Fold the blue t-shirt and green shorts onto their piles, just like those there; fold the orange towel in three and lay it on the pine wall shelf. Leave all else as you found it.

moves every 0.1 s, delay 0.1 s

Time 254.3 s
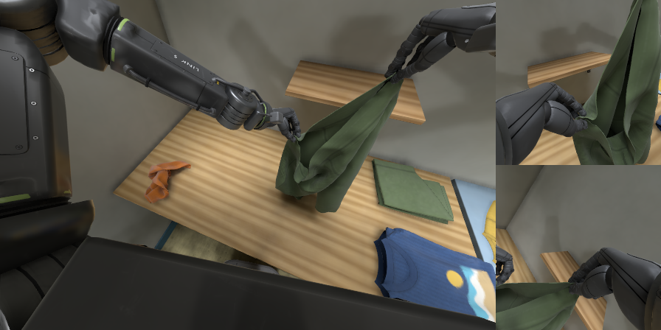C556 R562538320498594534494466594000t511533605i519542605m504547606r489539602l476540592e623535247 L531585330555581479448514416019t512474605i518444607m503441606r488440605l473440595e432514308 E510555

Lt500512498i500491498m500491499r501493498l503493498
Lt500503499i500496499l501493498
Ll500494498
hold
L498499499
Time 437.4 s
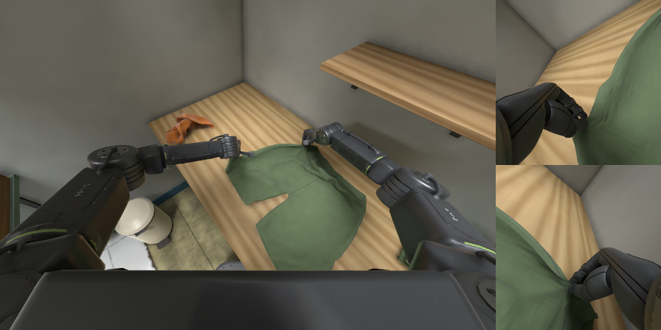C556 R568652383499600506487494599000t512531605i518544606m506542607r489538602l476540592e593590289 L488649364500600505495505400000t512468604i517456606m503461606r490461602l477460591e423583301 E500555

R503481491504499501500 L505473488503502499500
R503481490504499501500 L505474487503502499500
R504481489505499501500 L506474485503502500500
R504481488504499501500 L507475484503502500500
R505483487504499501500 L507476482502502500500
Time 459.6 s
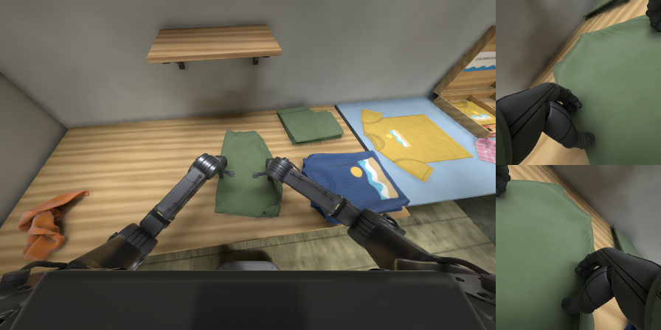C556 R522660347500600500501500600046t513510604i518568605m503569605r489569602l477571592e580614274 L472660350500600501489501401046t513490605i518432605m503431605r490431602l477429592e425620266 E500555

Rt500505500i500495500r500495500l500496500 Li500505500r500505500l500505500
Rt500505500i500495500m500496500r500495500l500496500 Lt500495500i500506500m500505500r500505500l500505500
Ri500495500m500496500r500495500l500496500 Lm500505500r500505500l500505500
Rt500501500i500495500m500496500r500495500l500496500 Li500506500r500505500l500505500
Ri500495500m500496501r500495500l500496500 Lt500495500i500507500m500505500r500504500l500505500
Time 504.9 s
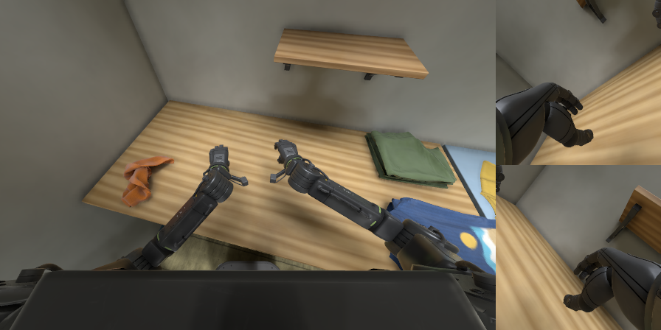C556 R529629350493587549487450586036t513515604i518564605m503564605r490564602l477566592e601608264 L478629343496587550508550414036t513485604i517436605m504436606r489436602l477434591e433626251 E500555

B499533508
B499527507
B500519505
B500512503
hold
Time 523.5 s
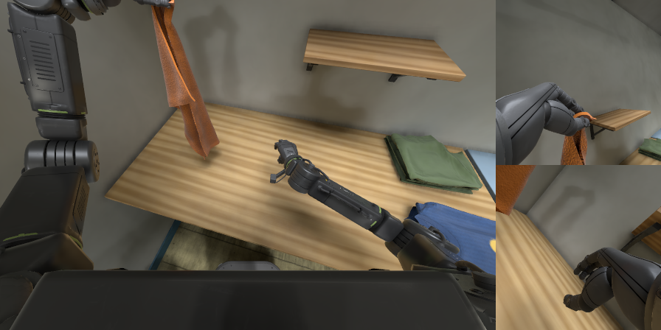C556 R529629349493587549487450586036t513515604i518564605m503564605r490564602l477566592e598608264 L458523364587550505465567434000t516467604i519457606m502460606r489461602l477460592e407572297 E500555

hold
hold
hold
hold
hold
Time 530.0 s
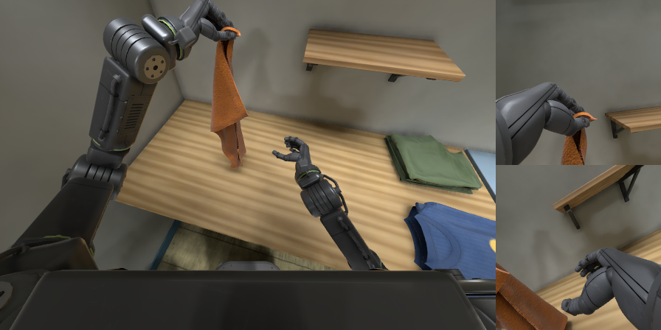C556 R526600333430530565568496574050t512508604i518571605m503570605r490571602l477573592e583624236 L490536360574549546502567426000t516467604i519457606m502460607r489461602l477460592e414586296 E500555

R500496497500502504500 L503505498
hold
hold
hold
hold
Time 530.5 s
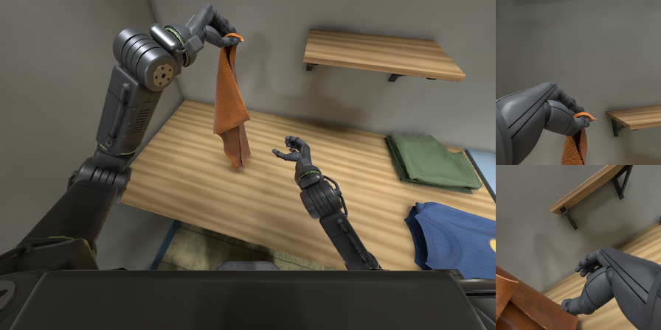C556 R526598333430526567569500572050t512508604i518571605m503570605r490571602l477573592e581625235 L491538360573549547503567426000t516467604i519457606m502460607r489461602l477460592e415588296 E500555

hold
hold
hold
hold
hold
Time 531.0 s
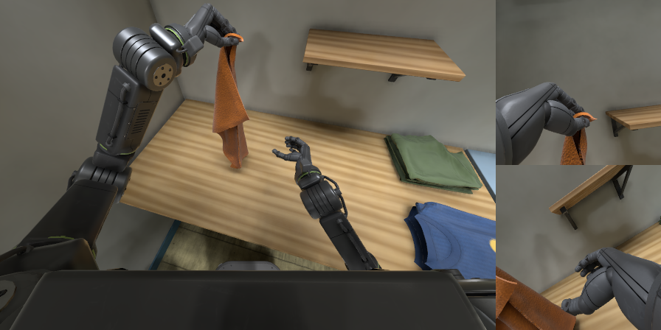C556 R526598333430526567569500572050t512508604i518571605m503570605r490571602l477573592e581625235 L491538360573549547503567426000t516467604i519457606m502460607r489461602l477460592e415588296 E500555

hold
hold
hold
hold
hold
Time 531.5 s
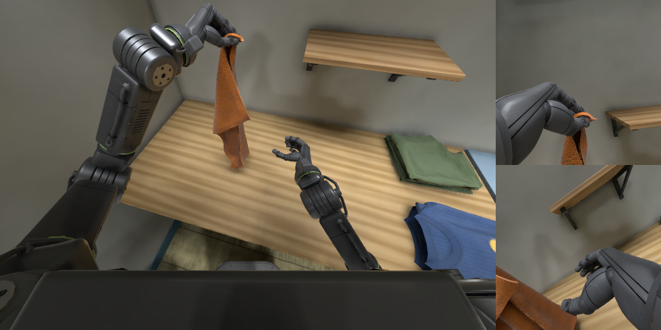C556 R526598333430526567569500572050t512508604i518571605m503570605r490571602l477573592e581625235 L491538360573549547503567426000t516467604i519457606m502460607r489461602l477460592e415588296 E500555

hold
hold
hold
hold
hold
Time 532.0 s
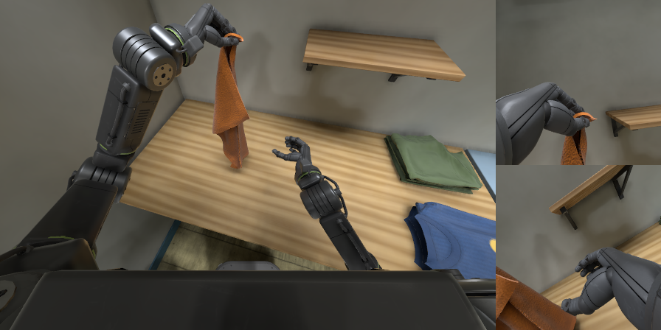C556 R526598333430526567569500572050t512508604i518571605m503570605r490571602l477573592e581625235 L491538360573549547503567426000t516467604i519457606m502460607r489461602l477460592e415588296 E500555

hold
hold
hold
hold
hold
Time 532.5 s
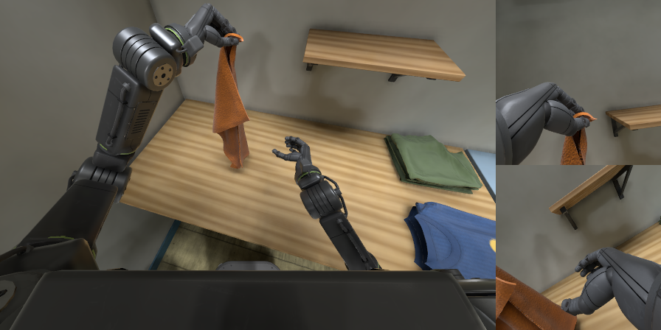C556 R526598333430526567569500572050t512508604i518571605m503570605r490571602l477573592e581625235 L491538360573549547503567426000t516467604i519457606m502460607r489461602l477460592e415588296 E500555

hold
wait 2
R497496502500495500500t500506500i500495500m500495500r500495500l500496500
R493492506500491499500
R490488510499486499500t500506500i500495500m500495500r500495500l500496500 L500499499
R488486512499484498500t500504500i500495500m500495500r500495500l500496500
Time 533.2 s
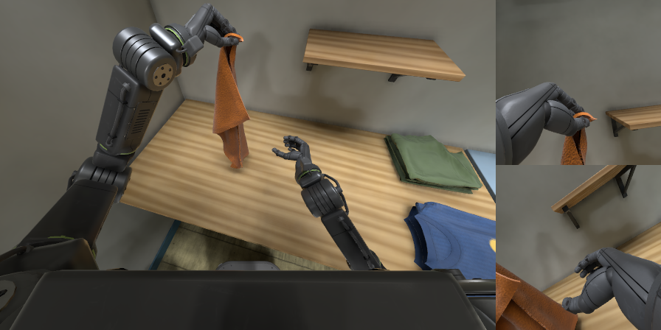C556 R525597334428526564566500575042t512512604i518567605m503567606r490567602l477569592e583624237 L491538360573549547503567426000t516467604i519457606m502460607r489461602l477460592e415588296 E500555

R487484514499482498500t500502500i500498500m500499500r500496500l500495500
R486483515499480497500t501510498i500494499m500497499
R484481516499479498500t500499500i500499500m500499500e530469545
R484481517499478498500t500508499i500495499m500496499
R484480517499478498500t500497501i500501500m500499500
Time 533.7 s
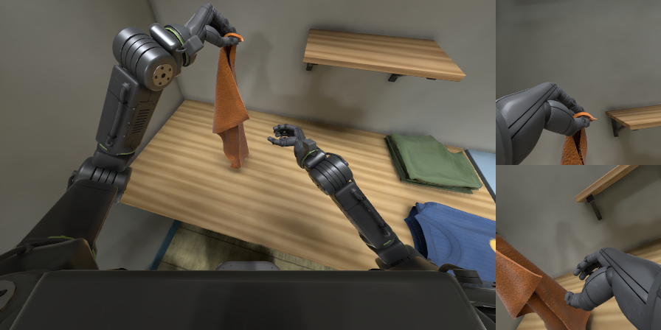C556 R518591339415530543545499589029t513520603i518561605m503562605r490563602l477564592e593615253 L491538360573549547503567426000t516467604i519457606m502460607r489461602l477460592e415588296 E500555

R485481516499479497500
R485482515499480497500t500496501
R486483514500481498500
R487484513500483499500
R489486511500486499500
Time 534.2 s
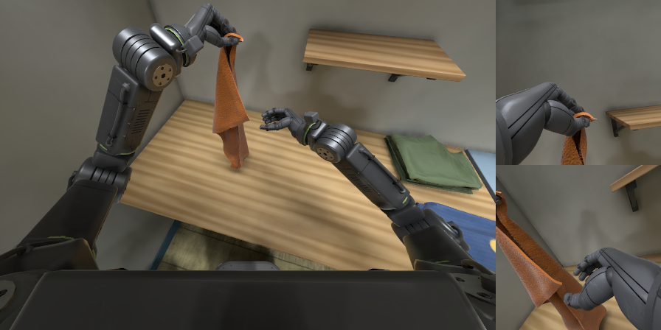C556 R511584345407533515516500599032t513517605i518562605m503561605r490562602l477564592e600601270 L491538360573549547503567426000t516467604i519457606m502460607r489461602l477460592e415588295 E500555

R493490507500491499500
R496495503500495499500
hold
hold
hold
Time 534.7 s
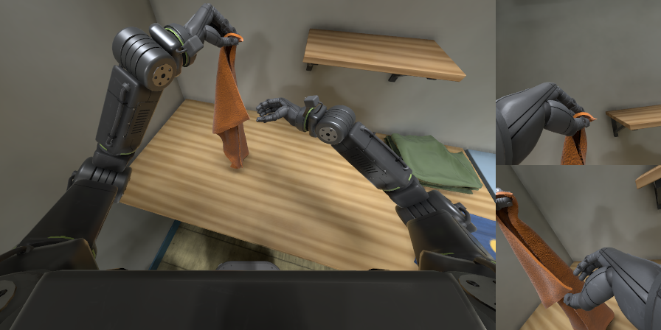C556 R508581348406534503503500600032t513517605i518562605m503561605r490562602l477564592e601595277 L491538360573549547503567426000t516467604i519457606m502460607r489461602l477460592e415588295 E500555

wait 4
R496501499
R491502499
R487504499
R484505500
R483506500
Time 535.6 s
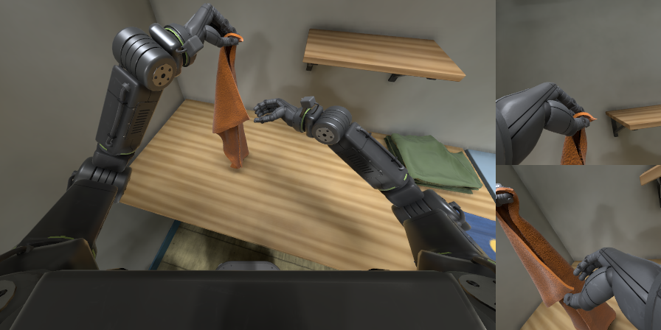C556 R506582348406534503503500600032t513517605i518562605m503561605r490562602l477564592e599596278 L491538360573549547503567426000t516467604i519457606m502460607r489461602l477460592e415588295 E500555

R482507500
R482507500
R482506499
R484505499
R487504499
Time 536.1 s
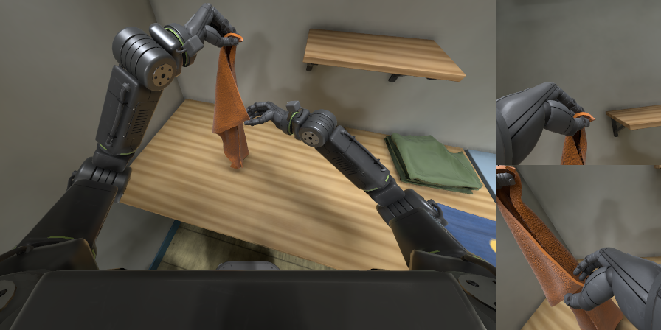C556 R499585349406534503503500600032t513517605i518562605m503561605r490562602l477564592e593600280 L491538360573549547503567426000t516467604i519457606m502460607r489461602l477460592e415588295 E500555

R491503500
hold
hold
hold
hold
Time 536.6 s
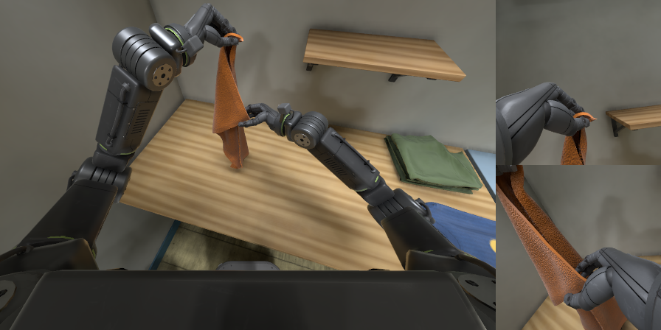C556 R495586349406534503503500600032t513517605i518562605m503561605r490562602l477564592e590601281 L491538360573549547503567426000t516467604i519457606m502460607r489461602l477460592e415588295 E500555

Rt500506500i500496501m500496501r500495500l500496500
hold
Rt500506500i500495500m500495500r500495500l500496500
Rt500505500i500493500m500494500r500495500l500495500
Rt500504500i500493500m500494500r500495500l500495500
Rt500505500i500494500m500494500r500495500l500495500
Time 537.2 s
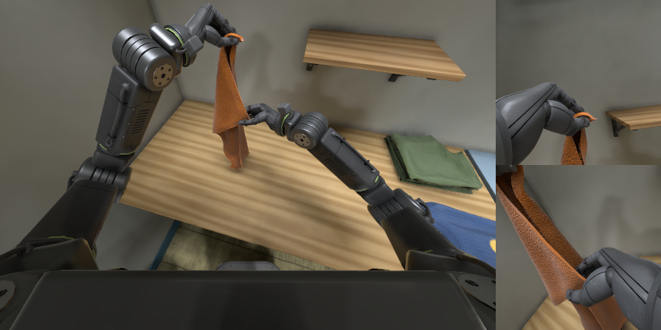C556 R495586349406534503503500600018t513524605i518555606m503555606r490555602l477557592e590601281 L491538360573549547503567426000t516467604i519457606m502460607r489461602l477460592e415588295 E500555

Rt500505500i500493500m500494500r500494500l500494500
Rt500505500i500493500m500494500r500495500l500494500
Rt500505500i500493500m500494500r500494500l500494500
Rt500505500i500493499m500494500r500494500l501494500
Rt500506500i500492498m500494499r500494500l501494500
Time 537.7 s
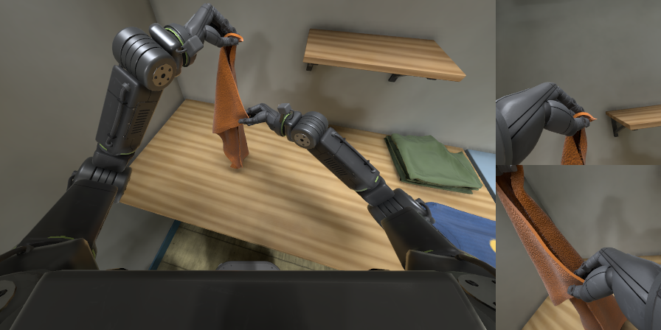C556 R495586349406534503503500600003t513530605i518546606m503546606r490547603l476549592e590601281 L491538360573549547503567426000t516467604i519457606m502460607r489461602l477460592e415588295 E500555

Rt499507499m500494499r500494500l500494500
Ri499495498m500496499r500494500l500494499
Rt501516494i498490496m500496498
Rt503528488i497484493m501493496
Rt504535482i497480491m501491495
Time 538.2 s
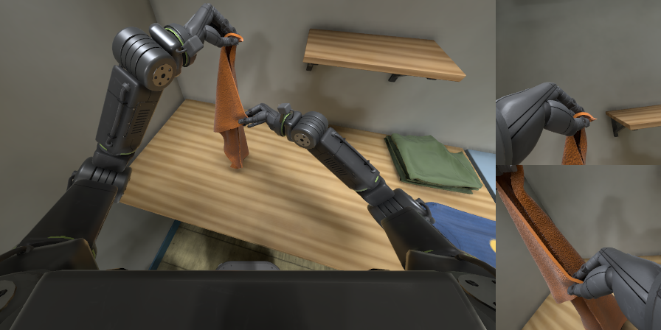C556 R495586349406534503503500600000t513530606i518543606m503541606r489539603l477540591e590601281 L491538360573549547503567426000t516467604i519457606m502460607r489461602l477460592e415588295 E500555

hold
hold
hold
hold
hold
hold
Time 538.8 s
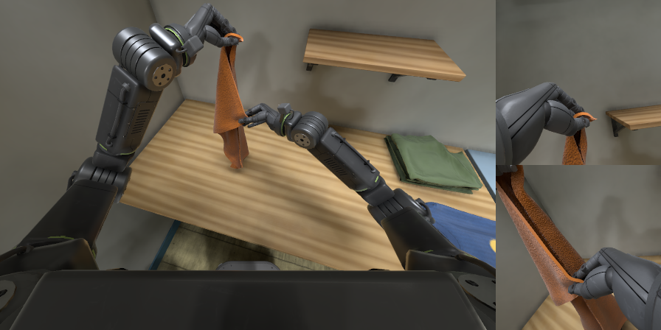C556 R495586349406534503503500600000t513532605i518543606m504540606r490538603l477540591e590601281 L491538360573549547503567426000t516467604i519457606m502460607r489461602l477460592e415588295 E500555

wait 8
R503498499503501499500 L498499499500498500500
R506496500506502497500 L496499501499497499500
R508494500508503495500 L495498502499495498500
R510493501510503494500 L494498502498495498500
R510491502511504494500 L494498503498494498500
R511490502513504493500 L492498503498494497500
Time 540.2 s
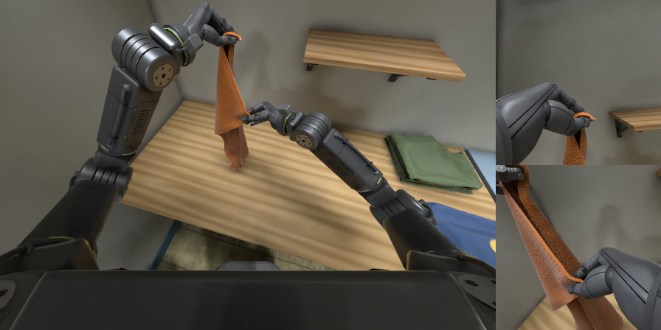C556 R498585350408538508505492600000t513532605i518543606m504540606r490538603l477540591e591601280 L490538361572549550507566425000t516467604i519457606m502460607r489461602l477460592e416588295 E500555

R512488503514505493500e507496499 L491498504498493497500
R513487503515505492500e507495499 L490499504498492497500
R513485504516505492500 L490499504498492497500
R513483506516505491500 L490499505498492496500
R513481507516506489500 L489499505498492496500
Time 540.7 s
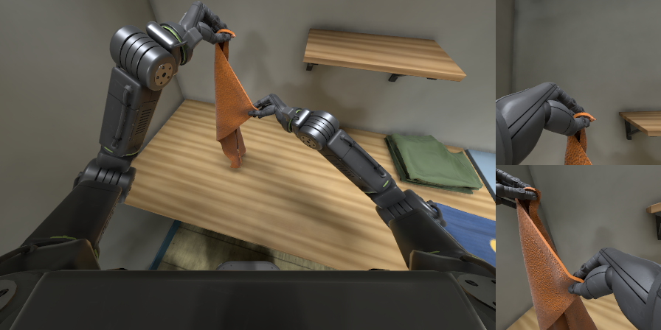C556 R503580352413545523510471595000t513532605i518543606m504540606r490538603l477540591e594600279 L486538363568548555517563424000t516468604i519457606m502460607r489461602l477460592e417589296 E500555

R514478508515506488500 L488499506498491496500
R515475508514507487500 L486499506499490496500
R515473509513507486500 L486499506499490495500
R514470510513507485500 L486500506499490495500
R513468511513507485500 L486500506499490495500
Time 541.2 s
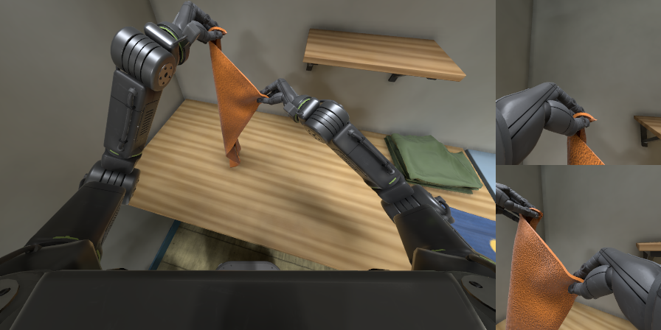C556 R509571356425552540511450586000t513532605i518543606m504540606r490538603l477540591e596596281 L481538366564545563531560426000t516468604i519457606m502460607r489461602l477460592e419591295 E500555

R511468513513507486500 L486500506499490495500
R509468514512507486500 L487499506499491495500
R506469514510506487500 L488500506499491495500
R505470514508506487500e497475518 L489500505499491495500
R504471514507505488500 L490500505499491496500
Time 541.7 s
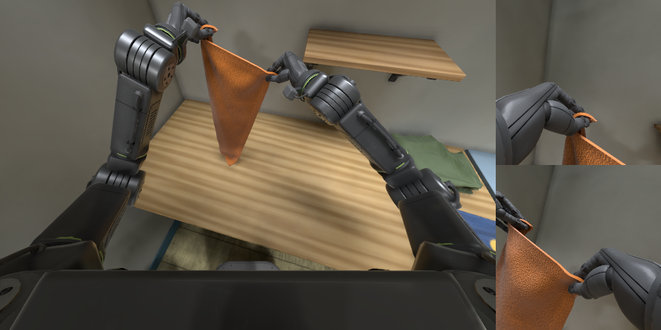C556 R514559363441558556507434575000t513532605i518543606m504540605r490538603l477540591e595587288 L475538370558542570545556430000t516468604i519457606m502460607r489461602l477460592e422593295 E500555

R505472514506505489500 L491500505499492496500
R504473514506504490500 L492500504500492496500e504500501
R504474513505504490500 L493500504500493496500e504501501
R503476512505504491500 L494500504500493497500
R503478511504504492500 L494500504500494497500
